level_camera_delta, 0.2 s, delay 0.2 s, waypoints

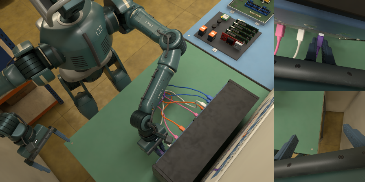R -360 775 185, 46 85 -24, -45 0 -89, 110. L 19 886 213, 31 90 -30, -70 1 -72, 13. Base. Camera 1807, -8 87 49, 100 9 0

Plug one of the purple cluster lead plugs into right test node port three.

R500500500 L509500490499500499487 B500500500
